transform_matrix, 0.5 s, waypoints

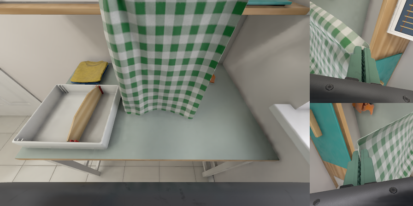R 506 -175 1283, 61 1 -79, -79 0 -61, 2. L 505 119 1278, 62 -1 -79, 79 -1 62, 3. Base. Head 0 52. Camera 200 0 1278, 61 0 -79, 0 -100 0
right matrix: 0.006 -0.791 0.611 0.506 -1.000 -0.002 0.008 -0.175 -0.005 -0.611 -0.791 1.283; gripper: 0.002
left matrix: 0.012 0.786 0.618 0.505 1.000 -0.010 -0.008 0.119 0.000 0.618 -0.786 1.278; gripper: 0.003
base: 0.000 0.000 0.000
head: 0.000 0.909

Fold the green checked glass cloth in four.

right matrix: -0.005 -0.791 0.612 0.506 -1.000 0.002 -0.005 -0.178 0.003 -0.612 -0.791 1.282; gripper: 0.000
left matrix: 0.002 0.786 0.619 0.504 1.000 -0.005 0.004 0.121 0.006 0.619 -0.786 1.277; gripper: 0.005
base: -0.092 -0.002 -0.003
